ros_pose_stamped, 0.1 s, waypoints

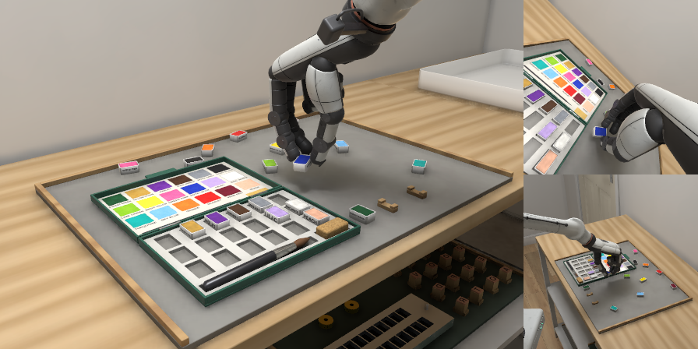R 491 267 72, 7 -7 -100, 85 53 3, 13, tips 21 48 176, 34 84 178, 9 82 177, -14 59 84, -31 58 76. Base. Camera -175 458 339, 90 -17 -41, -19 -98 -1
pose: {position: {x: 0.4907, y: 0.2668, z: 0.0716}, orientation: {x: 0.485, y: 0.873, z: -0.011, w: 0.047}}
gripper: {position: 0.0131}
thumb: {thumb_x: 0.0211, thumb_y: 0.0482, thumb_z: 0.1763}
index: {index_x: 0.0343, index_y: 0.0836, index_z: 0.1783}
middle: {middle_x: 0.0090, middle_y: 0.0816, middle_z: 0.1767}
ring: {ring_x: -0.0145, ring_y: 0.0592, ring_z: 0.0841}
little: {little_x: -0.0307, little_y: 0.0579, little_z: 0.0761}
base: {forward: 0.0000, left: 0.0000, turn_left: 0.000}

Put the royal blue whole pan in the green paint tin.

pose: {position: {x: 0.4721, y: 0.2858, z: 0.0751}, orientation: {x: 0.390, y: 0.918, z: -0.011, w: 0.067}}
gripper: {position: 0.0000}
thumb: {thumb_x: 0.0222, thumb_y: 0.0521, thumb_z: 0.1755}
index: {index_x: 0.0335, index_y: 0.0798, index_z: 0.1772}
ring: {ring_x: -0.0148, ring_y: 0.0596, ring_z: 0.0838}
little: {little_x: -0.0300, little_y: 0.0576, little_z: 0.0767}
base: {forward: -0.0002, left: 0.0002, turn_left: 0.000}
